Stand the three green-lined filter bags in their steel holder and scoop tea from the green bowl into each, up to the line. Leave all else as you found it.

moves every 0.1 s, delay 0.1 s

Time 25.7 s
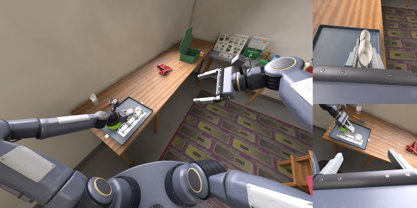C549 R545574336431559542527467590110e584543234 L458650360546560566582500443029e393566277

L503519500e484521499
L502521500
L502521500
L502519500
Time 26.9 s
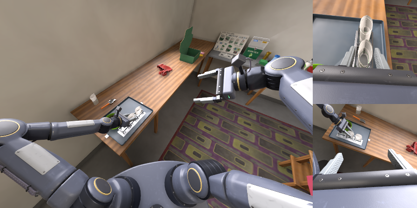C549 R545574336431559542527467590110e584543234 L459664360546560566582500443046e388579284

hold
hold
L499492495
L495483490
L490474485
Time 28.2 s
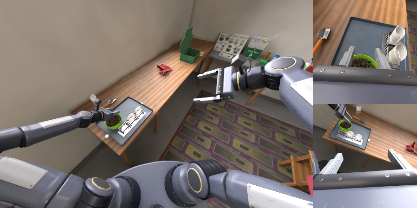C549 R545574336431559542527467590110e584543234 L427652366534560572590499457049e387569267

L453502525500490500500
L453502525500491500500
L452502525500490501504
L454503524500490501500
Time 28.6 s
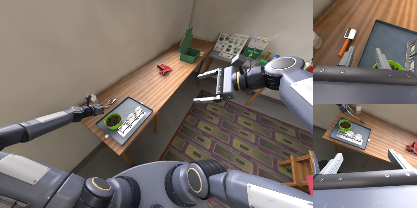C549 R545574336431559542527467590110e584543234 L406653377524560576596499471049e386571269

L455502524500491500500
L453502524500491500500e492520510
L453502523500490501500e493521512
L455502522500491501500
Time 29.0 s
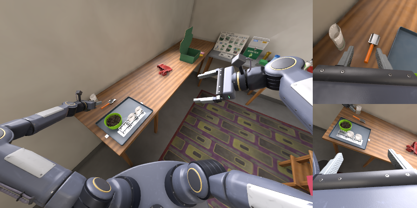C549 R545574336431559542527467590110e584543234 L385654387513561579599499484053e387574275

L458501522500491501500
L469501516500493501500
L480501511500495500500
L490500505
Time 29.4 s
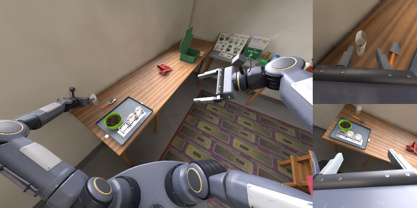C549 R545574336431559542527467590110e584543234 L369655395504561579600500495053e388579282

hold
hold
hold
hold
L502504506
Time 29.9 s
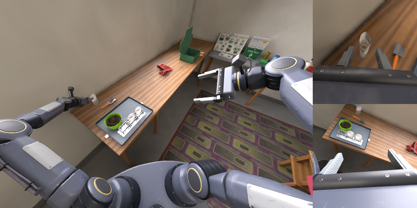C549 R545574336431559542527467590110e584543234 L367655396503561579600500497053e388580284

L503509512501500501495
L504515517
L503515520500500500491
L503515520
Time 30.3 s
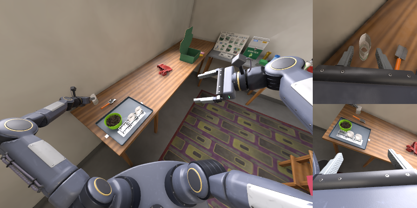C549 R545574336431559542527467590110e584543234 L367657400502560580600500497053e388584288

L503513517500500500497
L503511513
L503508510
L502504505
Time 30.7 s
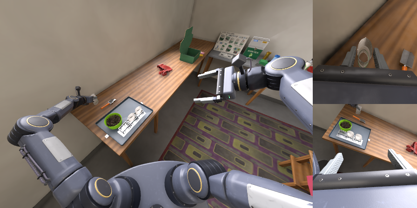C549 R545574336431559542527467590110e584543234 L368664409503560580600500496041e391592296

hold
hold
L502499499500500501487
hold
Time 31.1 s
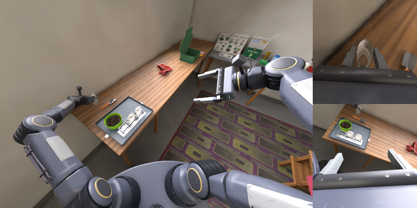C549 R545574335431559542527467590110e584543234 L367665410503560580600500496041e391594297

hold
hold
hold
hold
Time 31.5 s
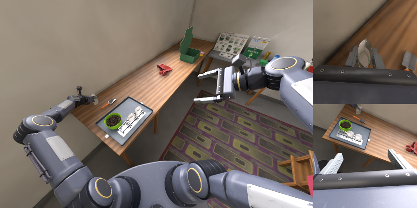C549 R545574336431559542527467590110e584543234 L367665410502561580600501496031e391594297

L502500499500500500496
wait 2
L502500499500500500496
L502500499500500500490
L502498499
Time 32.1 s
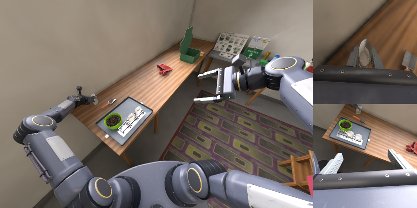C549 R545574336431559542527467590110e584543234 L367665410503561580600500496027e391594297

L503490499
L504489499500500500504
hold
L502500499
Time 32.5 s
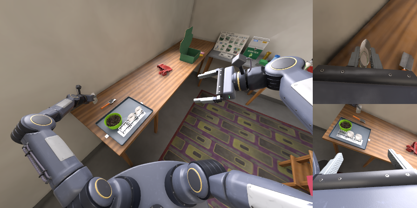C549 R545574336431559542527467590110e584543234 L368662410503561580600500497023e392592297

R502501499 L501500498
L502499498500500500516
L502499499
hold
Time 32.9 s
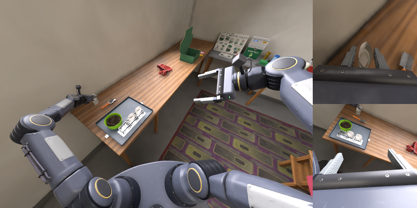C549 R545574335431559542527467590110e584543233 L368662410503561580600500497044e392591297

hold
L502500499
L501504499
L501509500501500500500
L501508500
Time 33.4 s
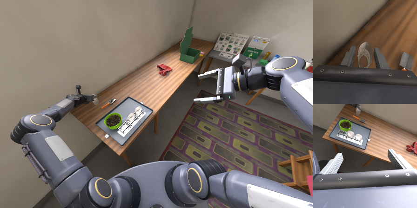C549 R545574335431559542527467590110e584543233 L368662410503561580600500497044e392592297

hold
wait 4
L502499499
hold
hold
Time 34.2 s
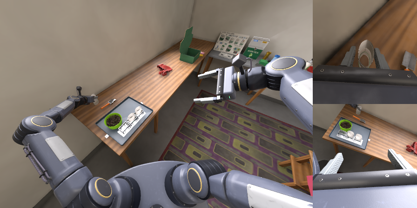C549 R545574335431559542527467590110e584543233 L367665410503560580600500497044e391594297

hold
L503500499
L504500498500500500484
L504499498
L503499499
hold
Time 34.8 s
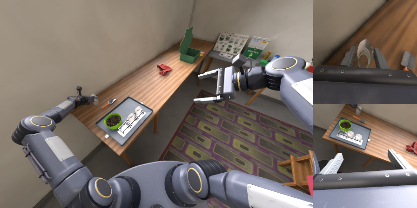C549 R545574335431559542527467590110e584543233 L368665410503560580600500497044e391593296

hold
hold
hold
hold
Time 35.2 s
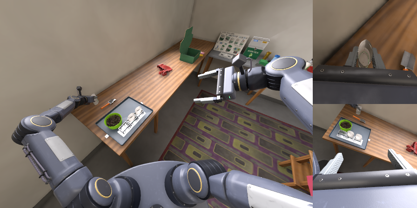C549 R545574335431559542527467590110e584543233 L368665410503560580600500497031e391593297

hold
L504489498500500500497
L506478496
L511467492500501501500
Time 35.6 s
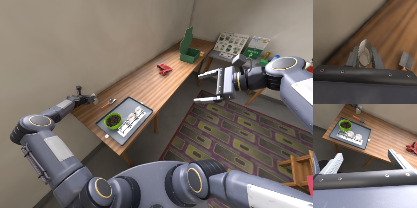C549 R545574335431559542527467591110e584543233 L369662409503560580600500497029e391592296

L518464486500503500500
L530473477500506500500
L539487468500508500500
L544495465500509500500
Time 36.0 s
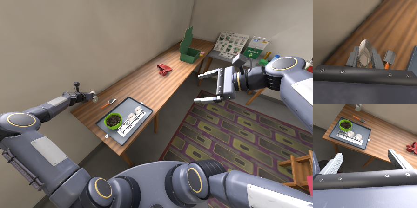C549 R545574335431559542527467591110e584543233 L378650402507560580600500491028e392579289

L545497465500509500496
L545498465500510500490
L545498465500510500500
L543498466500509499500
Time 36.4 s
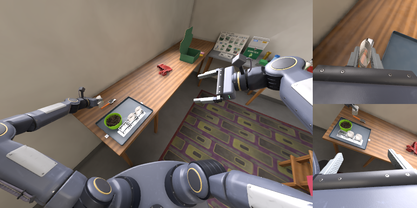C549 R545574335431559542527467591110e584543234 L394649389516560579598500479025e390571277

L527498479500506499504
L510500493
hold
hold
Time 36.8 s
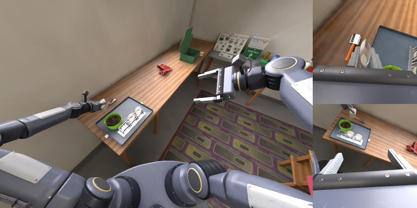C549 R545574335431559542527467590110e584543234 L405648379523559577596500471026e389568270

hold
R503501499 L501499499
hold
R502501499
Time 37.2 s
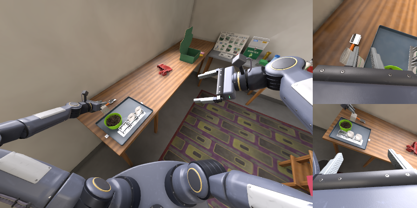C549 R545574335431559542527467591110e584543234 L404648379524559577596500471028e389568270

hold
hold
hold
L501501501500496500500
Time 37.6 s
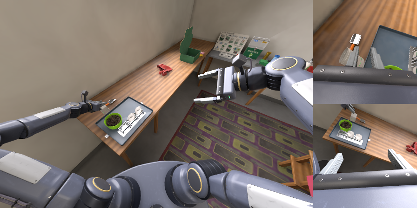C549 R545574335431559542527467590110e584543233 L404648379524559577596500471028e389568270

L499501503500491499500
L497502504500487498500
L495502505500484498500
L494502506500482497500
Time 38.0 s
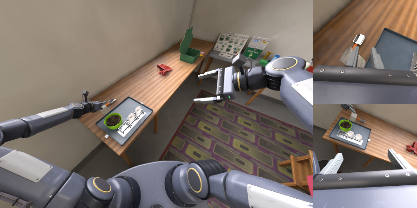C549 R545574335431559542527467590110e584543233 L403648380516559579598498482028e390567272

L494502506500481497500
L494502505499481497500
L494502504499482497503
L494502504498482497500
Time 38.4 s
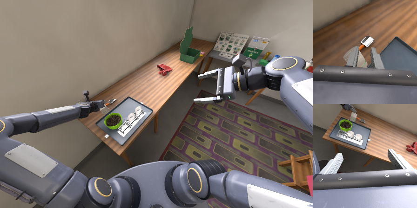C549 R545574335431559542527467590110e584543233 L400649383494559580599493513028e395564277

L494503504496482497507
L495503504494483496500
L496504502493484496506
L497503501492486496500e534488518
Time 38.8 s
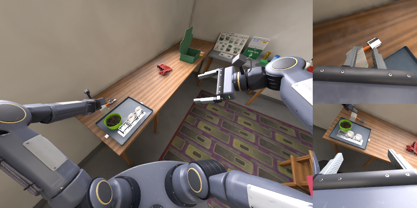C549 R545574335431559542527467590110e584543233 L396651385478565572592489538041e405559285

L497501501493488496500
L497500501493490495508
L497503499490489494500
L499505499488489493508
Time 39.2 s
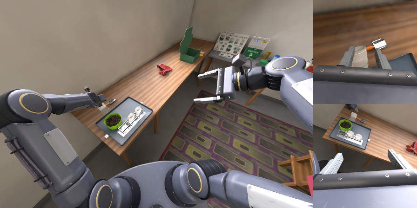C549 R545574335431559542527467590110e584543233 L394651385471575560583489554049e418555291

L501506498486490492500
L501505498486490492508
L501504498486490492500
L501504498487490492508
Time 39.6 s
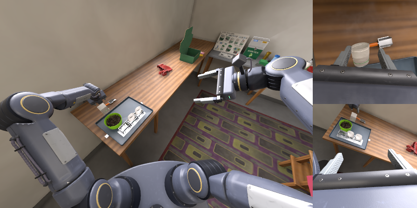C549 R545574335431559542527467590110e584543233 L393653385472588539572492569065e414561294

L500504498487490491500
L500503498487490492508
L500502499487490493500
L502502499488491493504
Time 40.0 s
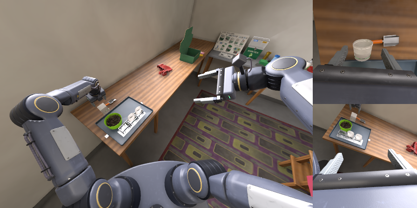C549 R545574335431559542527467590110e584543233 L393654385480596517561499580081e412569301

L501502499491493494500
L501501499494495497500
L501500499497498499500
L502500499
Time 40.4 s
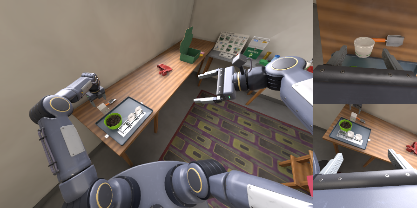C549 R545574335431559542527467590110e584543233 L393655385486599504553505585085e413577307

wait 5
L501501499
hold
hold
hold
L500510499500499501497
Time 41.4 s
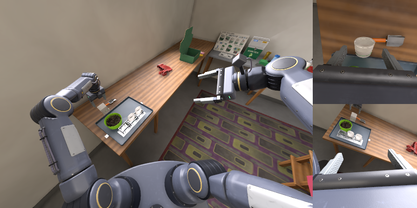C549 R545574335431559542527467590110e584543233 L393655384486599503553505585085e413577308

L499520499499498502500
L498526499499498502500
L498525500500499501497
L498523499
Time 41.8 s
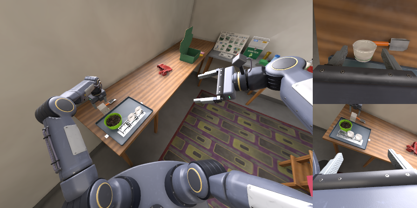C549 R545574335431559542527467591110e584543233 L392663385484599502551506586079e413580309

L498518499500500501497
L500511499
L501503499501500500497
hold
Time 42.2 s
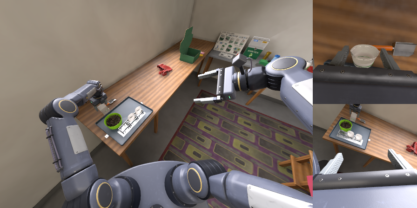C549 R545574335431559542527467591110e584543233 L391669385483599502551507586073e412584311

L501500499500500500497
hold
L502500500500500500497
hold
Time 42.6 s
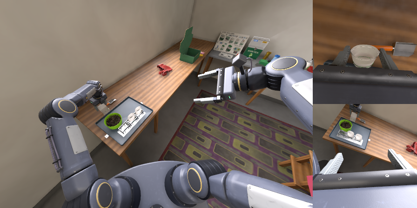C549 R545574335431559542527467590110e584543233 L391669385483599502551507586067e412584311

L502500499500500500497
hold
L501500499500500500497
hold
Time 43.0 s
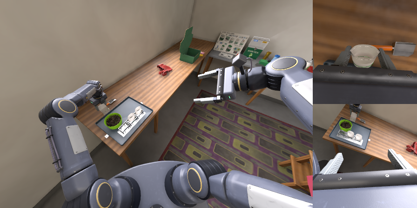C549 R545574335431559542527467590110e584543233 L391669385484599502551506586061e412584311

L501500499500500500497
hold
L502500499500500500497
hold
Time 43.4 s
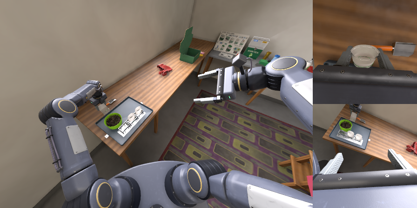C549 R545574335431559542527467590110e584543233 L390669385484599502551506586058e412584311

hold
hold
L503490498500500500497e497497497
L505478496500500501496
L509466493501500502508
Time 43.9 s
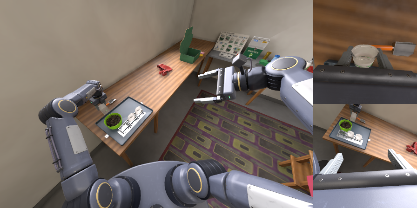C549 R545574335431559542527467591110e584543233 L391668384484599502551506586055e413583310

L515462489503500504500
L524467482506501508508
L532476475508502512500
L537483470510502514500
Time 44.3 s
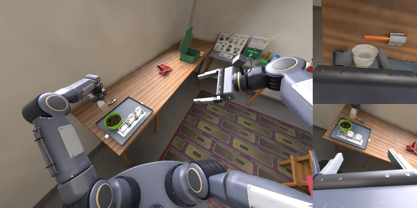C549 R545574335431559542527467591110e584543233 L397654380478597507551505586053e416569303

L538489469511502514500
L538495470511502514500
L538498471510502514500
L539499470510502515500
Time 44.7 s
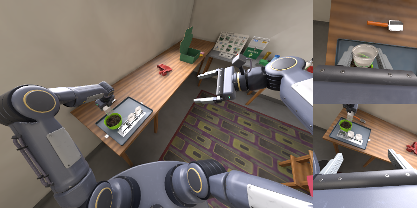C549 R545574335431559542527467591110e584543233 L412648368458588524553502585053e427552292

L539498469511502515500
L538498470511502515500
L537498471511502514508
L537499472511502514500
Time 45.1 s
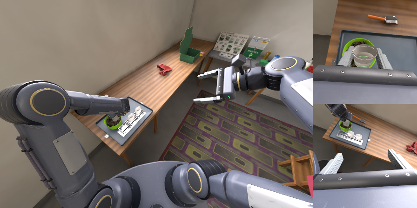C549 R545574335431559542527467591110e584543233 L426647357444574537556501583052e441546289

L534501474509501512500
L526507481506501508500
L516511488
L507509495
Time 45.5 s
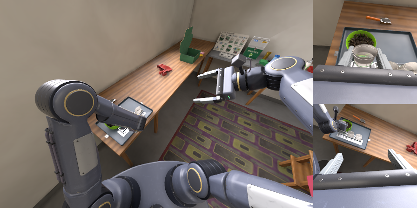C549 R544574335431559542527467590110e584543233 L441648344432555549559500581052e456547293

hold
hold
hold
hold
hold
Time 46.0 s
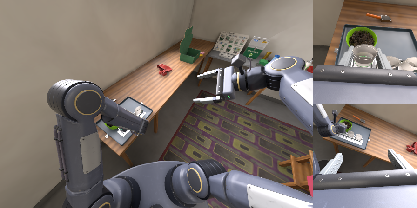C549 R544574335431559542527467590110e584543233 L443650343432555549559500581051e458548294

hold
hold
hold
L502500501
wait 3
L502506499501501501500
L502512498501502501500
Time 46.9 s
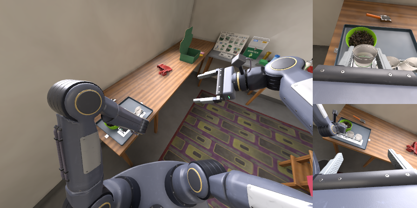C549 R544574335431559542527467590110e584543233 L443650343432555549558500581051e458548294

L502518499
L501521500500501500500
L501521500
L501519500
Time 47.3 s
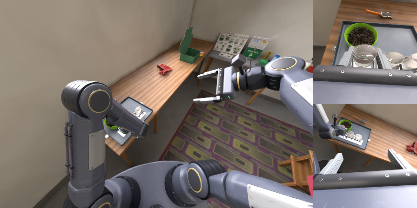C549 R544574335431559542527467590110e584543233 L443657343433554551560500580051e462553300

L502515500
L502511500500500500513
L501506500
hold
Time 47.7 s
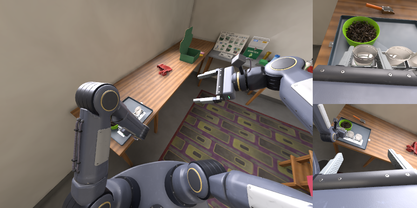C549 R544574335431559542527467590110e584543233 L443663343433554551560500580051e464558304

hold
L502500500
hold
hold
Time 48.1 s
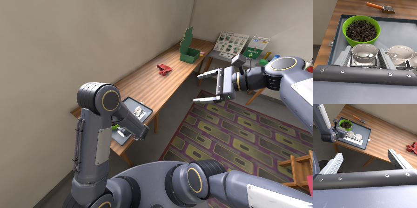C549 R544574335431559542527467590110e584543233 L443664343433554551560500580064e464558304

hold
hold
L507491496
L513480492
L517471490500502500500
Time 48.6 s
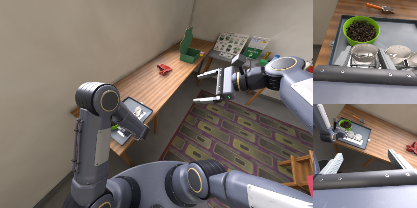C549 R544574335431559542527467591110e584543233 L445661342433554551560500580064e464557303

L514468492500504501500
L501479508500510500500
L487492524499516500500
L479498531498520500500
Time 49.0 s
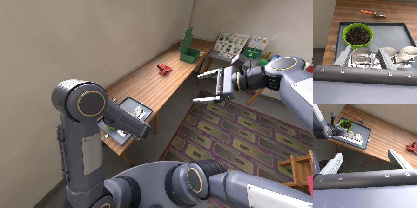C549 R544574335431559542527467590110e583543234 L447650343439554558569500573064e460548294

L479499531499520500500
L479499531499520500500
L480499530499520500500
L480498530499520500500
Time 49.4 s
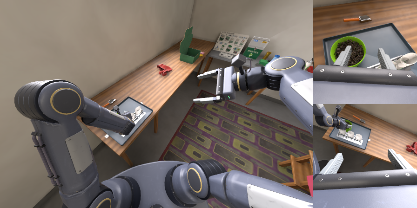C549 R545574335431559542527467590110e584543233 L437650356458556571587501550064e447546291

L480498531499520500500
L480499530499520499500
L480498530499520499500
L480498529499520500500
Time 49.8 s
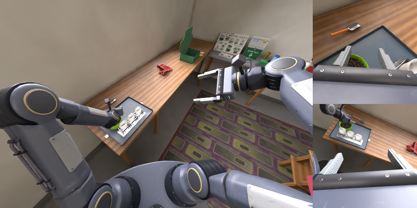C549 R545574335431559542527467590110e584543233 L430650368478557579597501526064e432547288

L481499529498521500500e438522486
L481499529498521500500e428532483
L480498529499520500500e424543481
L479497529499519499500
